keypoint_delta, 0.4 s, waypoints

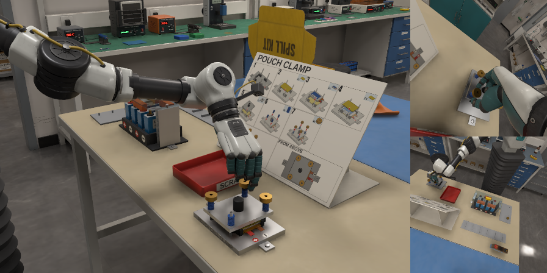R 82 438 774, 0 100 0, 47 0 -88, 16, tips 14 26 124, 15 68 125, 7 45 69, -10 41 63, -22 40 56. Base. Camera 514, 0 40 92, 100 1 0

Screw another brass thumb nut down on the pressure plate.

R500500500505500490495500509t483508500i516492500m500500499r500500500l500500500 B500500500
